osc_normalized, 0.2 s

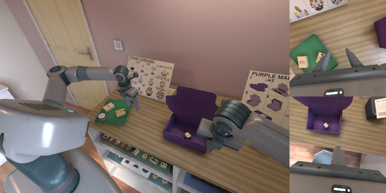R 473 -192 197, 24 14 -96, 17 -98 -10, 0. L 554 314 102, 14 -1 -99, -2 -100 1, 68. Base. Camera 75 -257 755, 57 54 -62, 63 -77 -10

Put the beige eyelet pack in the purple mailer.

[0.000, 0.000, 0.000, 0.000, 0.000, 0.000, 1.00, -0.036, 0.299, -0.008, -0.012, 0.000, -0.041, -0.06, 0.000, 0.000, 0.000]
